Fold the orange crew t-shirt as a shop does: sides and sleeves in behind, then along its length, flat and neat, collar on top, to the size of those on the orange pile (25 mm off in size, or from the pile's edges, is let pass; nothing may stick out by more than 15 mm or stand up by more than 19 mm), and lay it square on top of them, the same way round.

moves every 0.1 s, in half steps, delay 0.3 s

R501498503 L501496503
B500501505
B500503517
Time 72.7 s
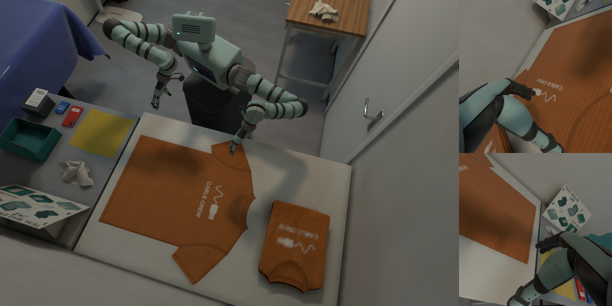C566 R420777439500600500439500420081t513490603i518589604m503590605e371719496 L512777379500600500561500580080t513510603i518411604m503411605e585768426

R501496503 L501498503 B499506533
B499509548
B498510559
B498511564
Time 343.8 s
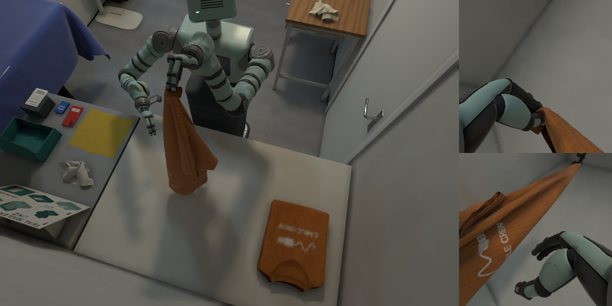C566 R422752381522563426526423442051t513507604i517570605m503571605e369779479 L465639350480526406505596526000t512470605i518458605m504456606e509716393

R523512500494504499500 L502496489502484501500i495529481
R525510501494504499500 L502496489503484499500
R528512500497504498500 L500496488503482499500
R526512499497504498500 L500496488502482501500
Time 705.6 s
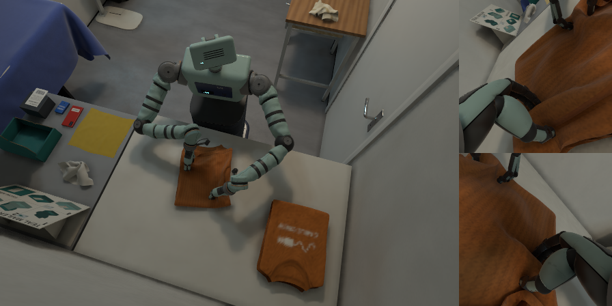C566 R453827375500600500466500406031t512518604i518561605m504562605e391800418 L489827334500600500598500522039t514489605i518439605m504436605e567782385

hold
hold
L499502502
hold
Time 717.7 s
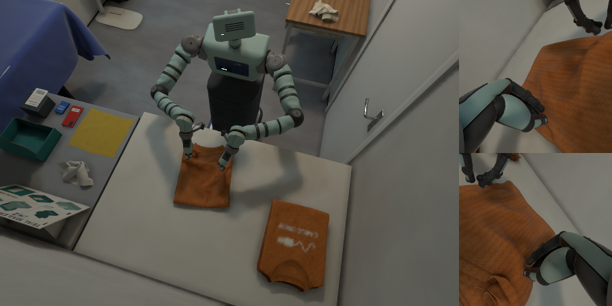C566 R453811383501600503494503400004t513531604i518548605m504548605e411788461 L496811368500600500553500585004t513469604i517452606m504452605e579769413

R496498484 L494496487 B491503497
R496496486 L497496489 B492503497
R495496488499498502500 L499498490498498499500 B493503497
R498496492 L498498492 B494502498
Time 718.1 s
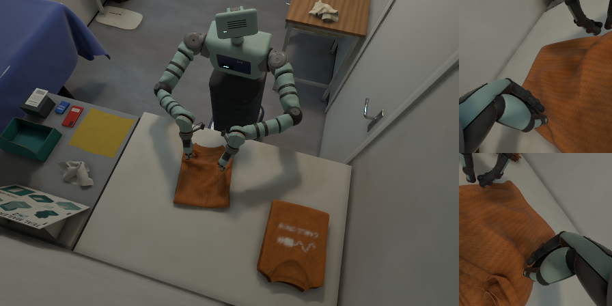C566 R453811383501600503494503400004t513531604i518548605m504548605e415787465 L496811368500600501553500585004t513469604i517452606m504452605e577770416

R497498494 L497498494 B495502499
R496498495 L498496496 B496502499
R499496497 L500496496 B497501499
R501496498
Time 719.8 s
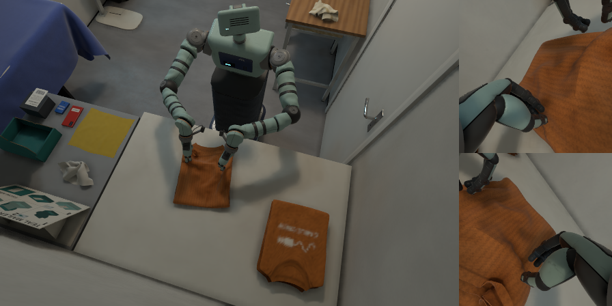C566 R453810379501600510491510401025t513521604i518558605m504558605e424783465 L495815370500600500547500588004t513469604i517452606m504452605e576771419

R499514490510502499500 L501518505500490500500
R499520490510500499500 L500520504500490500500
R499520490510500499500 L500522504500492500500
R498518492510500499500 L500522507500492500500
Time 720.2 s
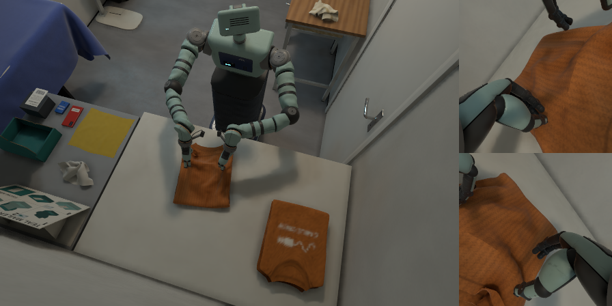C566 R453810375502598518489518402058t513504604i518575606m504575605e431778460 L495819372500600500539500592004t513469604i517452606m504452605e575773419

R499516495509500501500 L500520507500492500500
R500508500 L500510504
hold
R500498507500500500500
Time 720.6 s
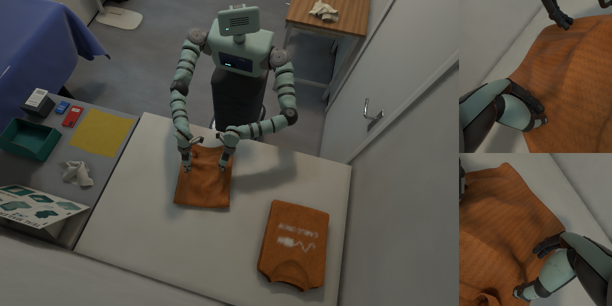C566 R452816373503596526489527404060t513503604i518576606m504576605e440774457 L495825372500600500533500595004t513469604i517452606m504452605e574776419

hold
hold
hold
hold
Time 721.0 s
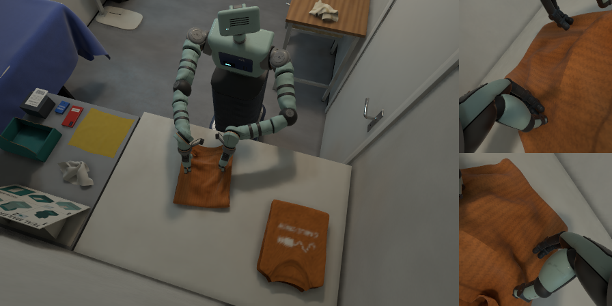C566 R453817372503596528489528405060t513503604i518576606m504576605e443772456 L495826372500600500532500595004t513469604i517452606m504452605e573777419

R499496509
R498496511
hold
hold
hold
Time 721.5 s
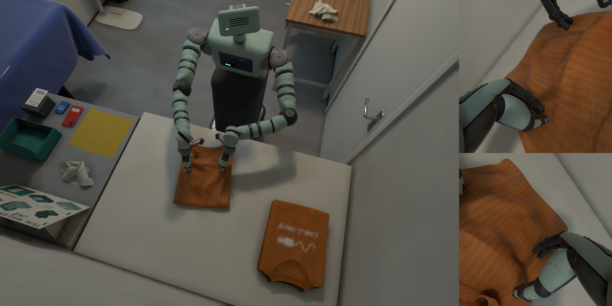C566 R453817372503596528489528405060t513503604i518576606m504576605e443772456 L495826372500600500532500595004t513469604i517452606m504452605e573777419

L501498503
L501500503
R500496507
L499498502
L499500502
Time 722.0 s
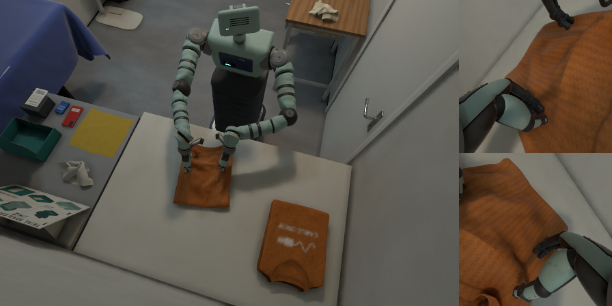C566 R452817373503596528489528405060t513503604i518576606m504576605e442773456 L495826372500600500532500595004t513469604i517452606m504452605e573777419

hold
L501500503
hold
L501500503i501501499
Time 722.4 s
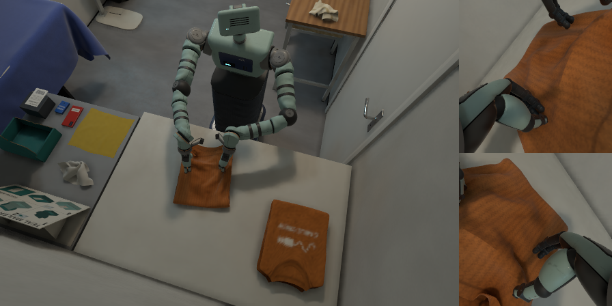C566 R453817373503596528489528405060t513503604i518576606m504576605e442773456 L495826372500600500532500595004t513469604i517452606m504453605e573777419

hold
L501502503
Lm500499501
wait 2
Lt499501500i499499501
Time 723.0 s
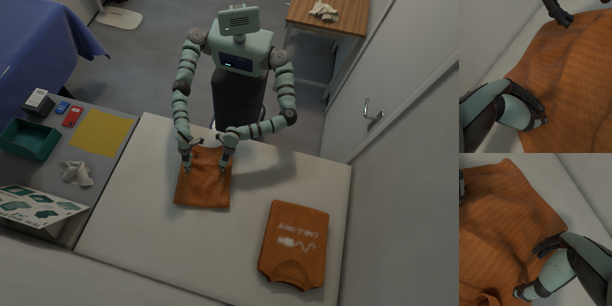C566 R453817373503596528489528405060t513503604i518576606m504576605e442773456 L495827372500600500532500595003t513469605i518453605m504453605e573777419

R500500507
R501506510
R500510512503500499500 L499502502
R501512514
R503508515 L501500503
R501502519
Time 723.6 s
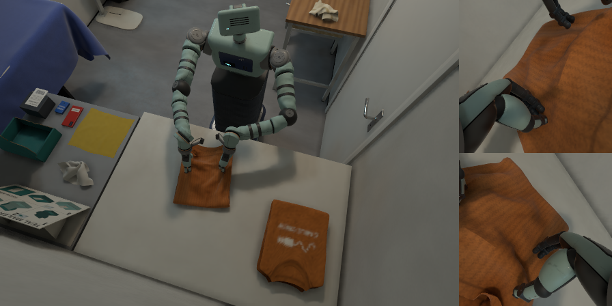C566 R453818373503596528489528405060t513503604i518576606m504576605e442774457 L495827372500600500532500595003t512469604i518453605m504452605e573777420

R501500522
R503498523 L501502503
R503496523
R501496522
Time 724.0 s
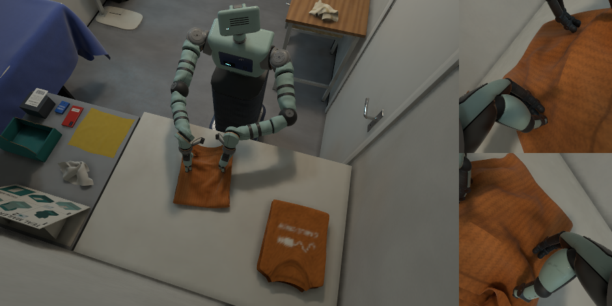C566 R453820376503596529489529405060t513503604i518576606m504576605e438777458 L495827372500600500532500595003t512469604i517453605m504453605e573777419

R501498522 Lt501500500i501498500
R503498523
R503498523
R503496523
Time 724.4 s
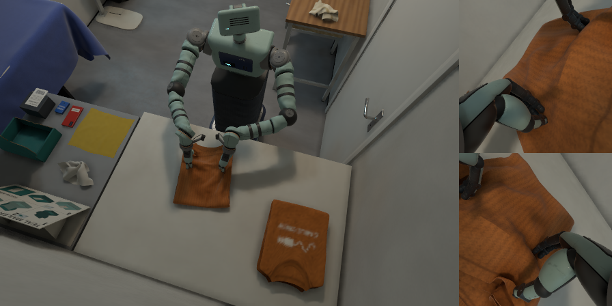C566 R453820380503596529489529405060t513503604i518576606m504576605e433781460 L495827372500600500532500595003t512469604i517453605m504453605e573777419

R501496522 Lm499499501
R502496520
R502498520 Li500499501
R502498520 Lt500501501
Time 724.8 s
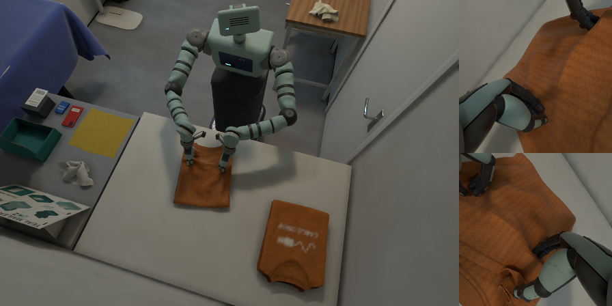C566 R454820385503596529489529405060t513503604i518576606m504576605e429784463 L495827372500600500532500595003t513469604i518452605m504453605e573777420

R502498520 Li499499501
R502498520 Lm500498500
R501498522 Lt500501500
R501498522 Li500498500
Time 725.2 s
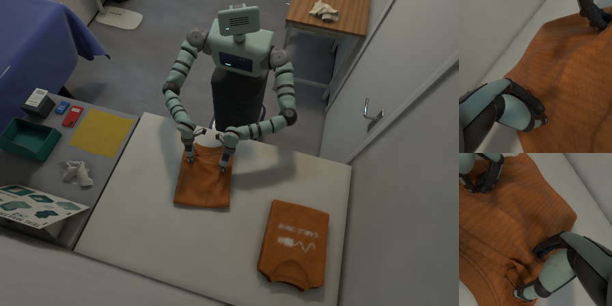C566 R455820389503596529489529405060t513503604i518576606m504576605e426786465 L495827372500600500532500595003t513469604i518453605m503453605e573777419

R504498521 Lm501499501
R504498521
R502498520
R502498520
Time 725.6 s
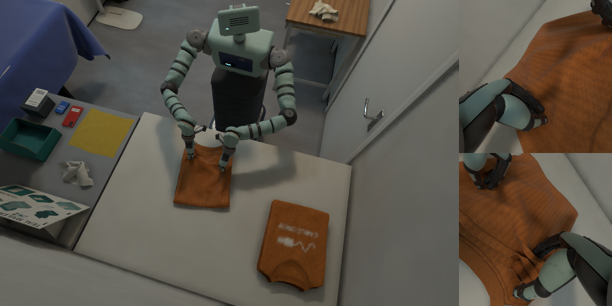C566 R455820392503596528489529405060t513503604i518576606m504576605e423788467 L495827372500600500532500595003t512469605i517453606m503452605e573777419

R504498521
R501498522m500499501
R501498522i500499500 Li501498500
R504498521
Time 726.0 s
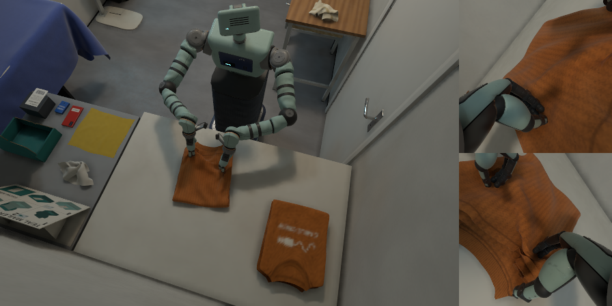C566 R456820397503596528489529405061t513503604i518576606m504576605e420789469 L495827372500600500532500595004t513469605i517452605m504452605e573777419

R504498521 Li501498501m499499500
R502498520m499499500
R502500520m499499499
R502500520 Lm500499501
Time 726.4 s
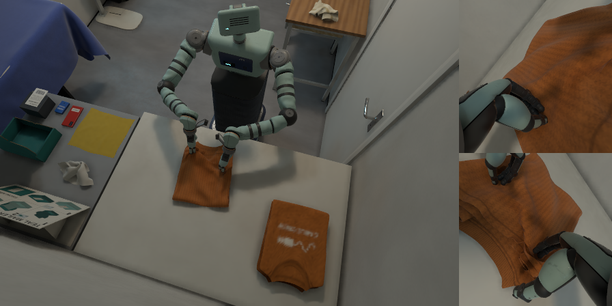C566 R456821401503596528489529405060t513503604i518576605m504576606e417790471 L495827372500600500532500595004t513469605i518452605m504452605e573777419

R503498523
R503498523m500499500 Lt500502500i500498501
R502500520
R502500520
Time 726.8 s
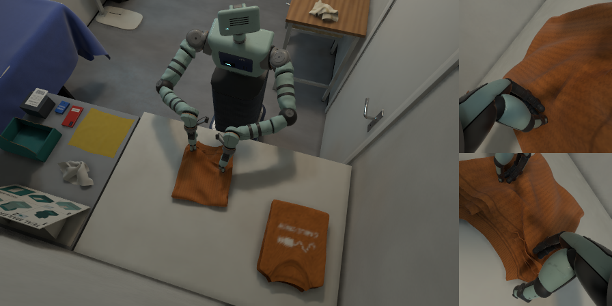C566 R457821405503596529489529405060t513503604i518576605m503576605e415791473 L495827372500600500532500595004t513469604i518452605m503452605e573777419

R503500523
R503500523
R502498517m501498500
hold
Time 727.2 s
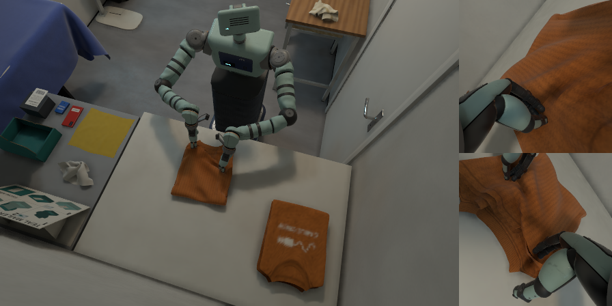C566 R458821410503596528489529405060t513503604i518576605m503576605e413792475 L495827372500600500532500595004t513469604i518453606m503452605e573777419

Lt500501501i500498500
hold
hold
Li499497501
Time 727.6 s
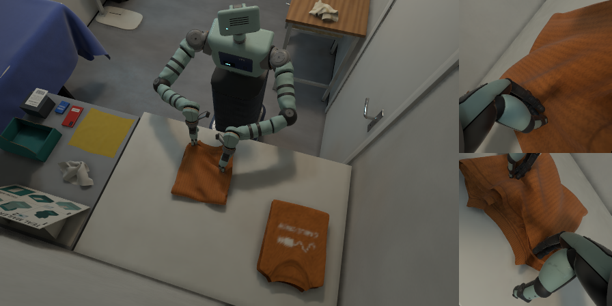C566 R458822413503596529489529405059t513503604i518575605m504575605e411792477 L495827372500600500532500595004t513469604i518453606m503452605e573777419

R502498501m499500500
R502498497m499501500 Lt500501500
hold
Li501498500
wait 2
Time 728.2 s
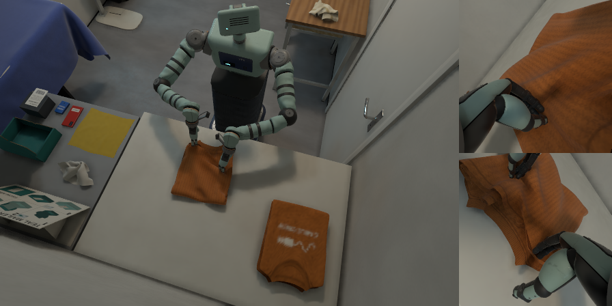C566 R458822413503596529489529405059t513503604i518575605m504575605e412792476 L495827372500600500532500595004t513469605i517452605m503452605e573777420

Rm500501501
R500496500
R499486497 Li500499501
R499474495
R498468492497502501500
R498468492m500499499 Lm501499501
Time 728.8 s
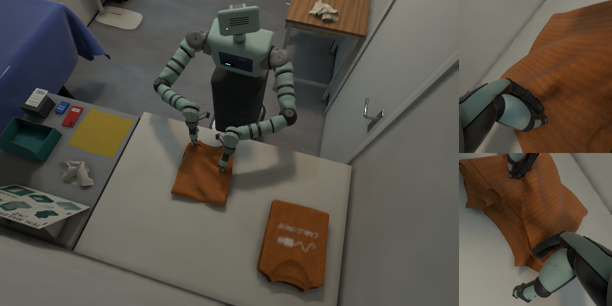C566 R458822412503596529489529405060t513503604i518575605m503576605e412792476 L495827372500600500532500595004t513469604i518452605m503452605e573777420

R495470493493500500500
R492472493490500501500
R491474492490500501500
R491472492488500500500 Lm500498500
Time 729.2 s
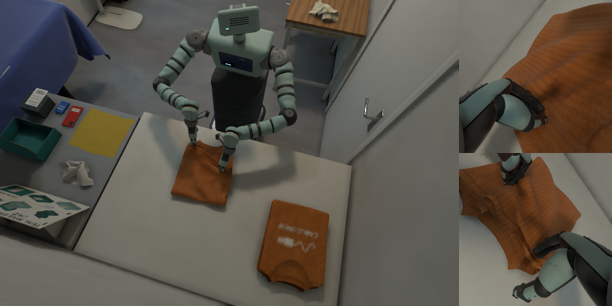C566 R458816410503596528488528405060t513503604i518575605m503576606e412788474 L495827372500600500532500595004t513469605i518452605m504452605e573777420

R491472492487500502500 Lm499498500
R491472492487500502500
R492472493488500500500
R492474493490500501500
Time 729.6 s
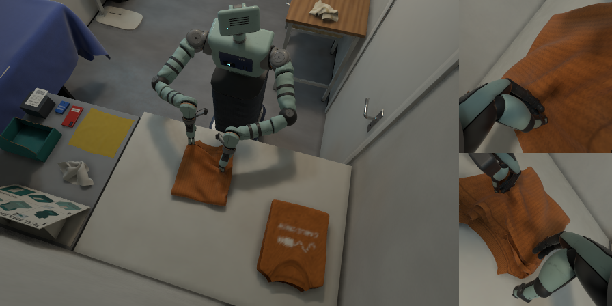C566 R456810408503598520488520403060t513503604i518575605m503575605e410786475 L495827372500600500532500595004t513469605i518452605m504452605e573777419

R496484495 Lm500499501
R500494500497500501500
hold
hold
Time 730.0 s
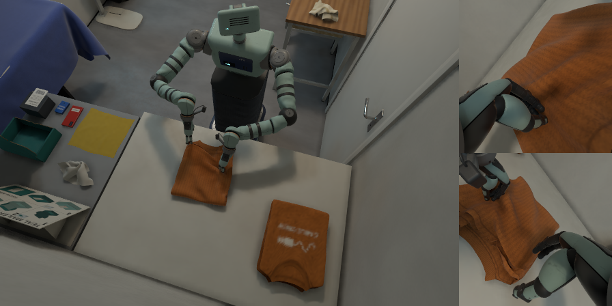C566 R453805406502599511488511401060t513503604i518575605m503575605e409785476 L495827372500600500532500595004t513469605i518452605m503452605e573777419

R501504494495502501500t500497500i500503500m500503500
R504510486490506501500t500493500i500508500m500508500
R504512484489508503500t500493500
R503512483487508502500 Lm500499501
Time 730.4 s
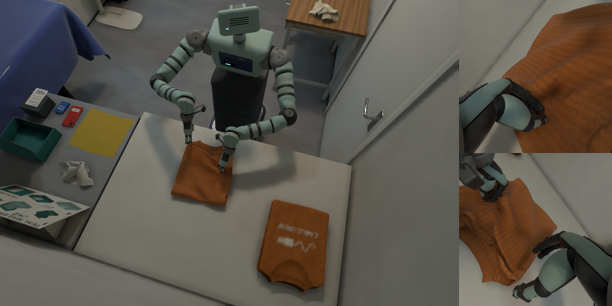C566 R453804405501599510488510401060t513503604i518575605m503575605e409785476 L495827372500600500532500595004t513469605i518452605m503452605e573777420

R503512483487508502500
R504510484487508502500
R504512484487506502500
R504512484489506503500
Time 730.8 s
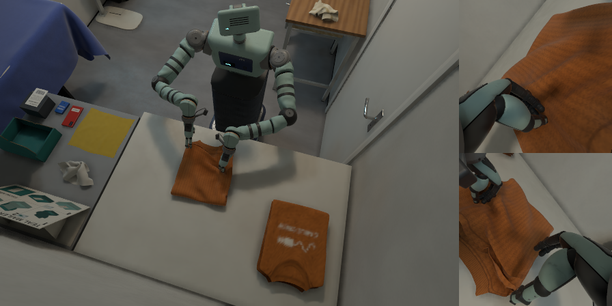C566 R454807401500600502483502402074t513496604i518583605m503583605e410788476 L495827372500600500532500595004t513469605i518452605m503452605e573777420

R504512484489508503500
R504512486487508502500
R501516491492504502500
R501520498
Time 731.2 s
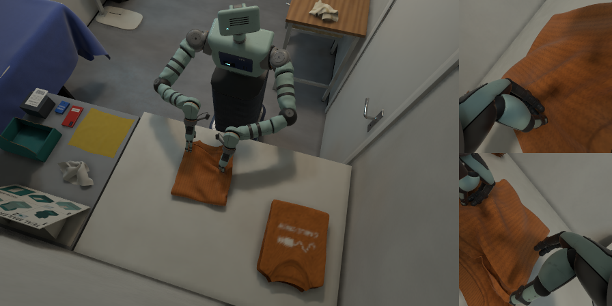C566 R454810398499600494478494403075t513496604i518583605m503583605e412791475 L495827372500600500532500595004t513469605i518452605m504452605e573777420

R500522500497500501500 Li501499500
R500522500
R500520500
R500520500
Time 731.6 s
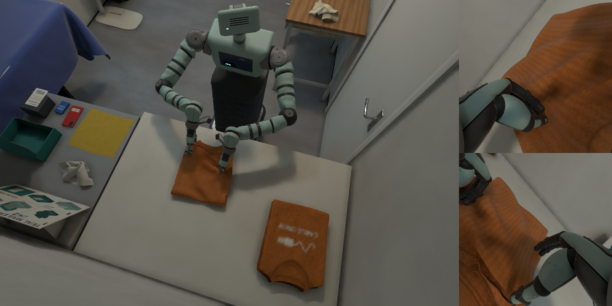C566 R455815394496599488474487404075t513496604i518583605m503583605e414794476 L495827372500600500532500595004t513469605i518452605m504452605e573777420

R500520500497500501500
R500520500
Li499498501
R501502503
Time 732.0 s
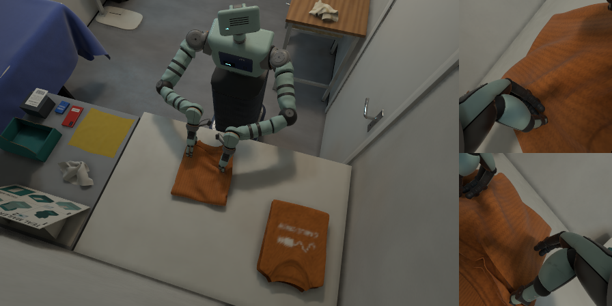C566 R455819394496599487474486404075t513496604i518583605m503583605e414797477 L495827372500600500532500595004t513469605i518452605m504453605e573777420

R501498503
hold
Lm499498501
R500504500
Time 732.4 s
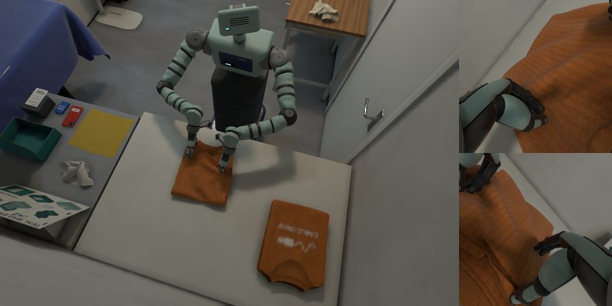C566 R455823394496599486474485405075t513496604i518583605m503583605e414799478 L495827372500600500532500595004t513469605i518452605m504453605e573777420

R500508500
R501502503
hold
R502498501 Lt501502500i501499500m500498501
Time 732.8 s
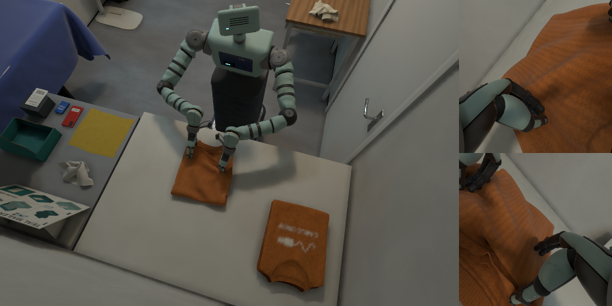C566 R454824394496599486474485405075t513496604i518583605m503583605e414799478 L495827372500600500532500595004t512469604i517452606m503452605e573777420

R500502500
R500502500 Lm501498500
R502502501 Lt501501500
R502502501
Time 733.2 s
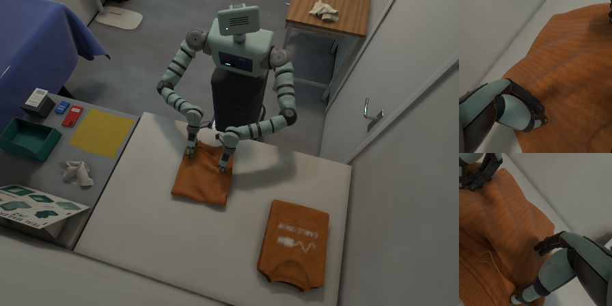C566 R454824394496599486474485405075t513496604i518583605m503583605e414799478 L495827372500600500532500595004t512469604i517452605m503452605e573777420

R499502502 Lm500499501
R499502502 Lt500495499i499504499m500501500
R500502500 Lt501489496i499508497m500504499
Lt501485495i499510496m500504498
